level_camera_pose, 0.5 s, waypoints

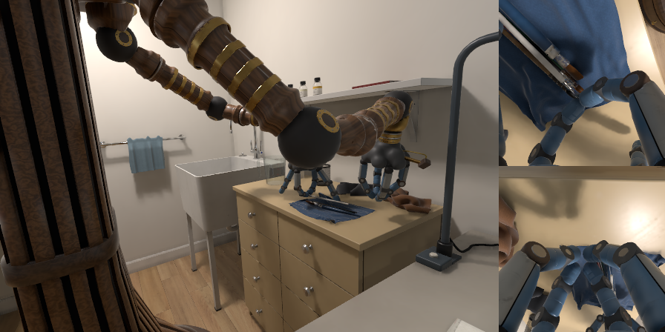R 398 265 780, -4 98 22, -96 -10 26, 12, tips 0 -16 179, 16 0 179, 0 16 179, -16 0 179. L 209 311 953, 3 100 -4, -71 0 -70, 0, tips 0 10 163, 121 -1 175, 0 -8 162, -131 0 170. Base. Camera 494, -1 18 98, 100 7 0
R600566445496598522404490526012t500500500i500500500m500500500r500500500 L552578488503600496429500430000t500500500i500500500m500500500r500500500 B500500500

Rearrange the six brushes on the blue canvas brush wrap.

R600566445496598521404491526012 L552579489504600496429500430000t500497497m500504497r499500499
